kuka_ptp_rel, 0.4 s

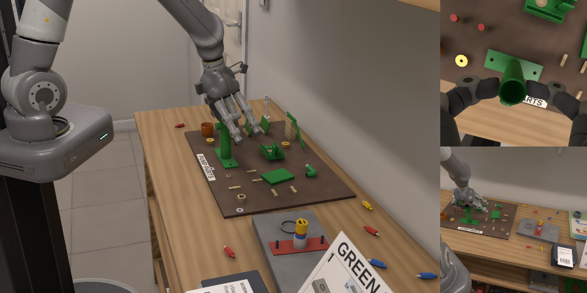R joints -61 17 -18 123 5 35 63, 404 350 127, 13 17 -98, 77 -63 0, 28, tips 0 -28 157, 30 121 159, 0 23 159, -30 122 159. Torso joints 740. Camera 818 -793 675, -31 83 -46, 94 35 0

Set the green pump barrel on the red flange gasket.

PTP_REL {A1 -0.48, A2 -1.06, A3 -0.45, A4 -0.41, A5 -1.36, A6 1.62, A7 0.45}
GRIP(10.8)
SET_thumb({thumb_x 0.0, thumb_y 6.5, thumb_z -2.6})
SET_index({index_x 0.0, index_y -8.9, index_z 6.8})
SET_middle({middle_x 0.0, middle_y -7.9, middle_z -3.3})
SET_ring({ring_x 0.0, ring_y -7.9, ring_z 6.0})
